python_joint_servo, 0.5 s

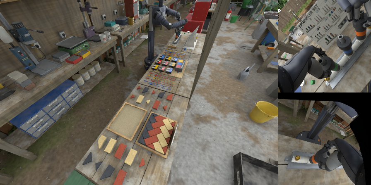R joints 69 30 -71 89 108 -104 -98, 439 -113 165, 0 -1 -100, -93 36 0, 48, tips 15 15 124, 24 77 125, 6 78 125, -10 40 61, -21 40 55. L joints 58 48 -71 133 39 -80 60, 439 108 164, 0 -1 -100, -94 34 0, 52, tips 15 -12 124, 24 -80 126, 6 -79 126, -10 -40 66, -22 -39 59. Torso joints 732. Base. Camera 864 -2421 959, -34 60 -72, 89 45 -5
right.servo_j([1.196, 0.528, -1.244, 1.550, 1.884, -1.823, -1.703])
right.gripper.move(0.048)
right.move_thumb(0.015, 0.015, 0.124)
right.move_index(0.024, 0.077, 0.125)
right.move_middle(0.006, 0.078, 0.125)
right.move_ring(-0.010, 0.040, 0.061)
right.move_little(-0.021, 0.040, 0.055)
left.servo_j([1.012, 0.834, -1.243, 2.318, 0.673, -1.404, 1.048])
left.gripper.move(0.052)
left.move_thumb(0.015, -0.012, 0.124)
left.move_index(0.024, -0.080, 0.126)
left.move_middle(0.006, -0.079, 0.126)
left.move_ring(-0.010, -0.040, 0.066)
left.move_little(-0.022, -0.039, 0.059)
torso.move(0.732)
base.move(0.000, 0.000, 0.000)

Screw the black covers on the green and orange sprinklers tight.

right.servo_j([1.196, 0.529, -1.243, 1.551, 1.883, -1.823, -1.703])
right.gripper.move(0.033)
right.move_thumb(0.016, 0.032, 0.122)
right.move_index(0.023, 0.068, 0.124)
right.move_middle(0.006, 0.067, 0.123)
right.move_ring(-0.010, 0.041, 0.058)
right.move_little(-0.021, 0.041, 0.052)
left.servo_j([1.011, 0.812, -1.244, 2.321, 0.652, -1.458, 1.102])
left.gripper.move(0.034)
left.move_thumb(0.016, -0.023, 0.123)
left.move_index(0.023, -0.073, 0.125)
left.move_middle(0.006, -0.073, 0.124)
left.move_ring(-0.010, -0.040, 0.064)
left.move_little(-0.021, -0.039, 0.057)
base.move(0.000, 0.000, 0.001)
